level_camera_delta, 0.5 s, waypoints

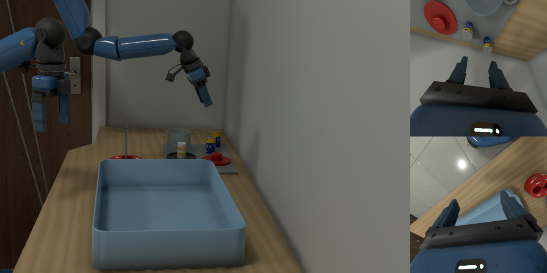R -371 342 1320, 0 100 0, 32 0 95, 94. L 20 371 1842, 39 91 14, -24 -4 97, 50. Base. Camera 561, 1 26 96, 100 -5 0

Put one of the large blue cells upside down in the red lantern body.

R500500500 L518520535499488488500 B500500500
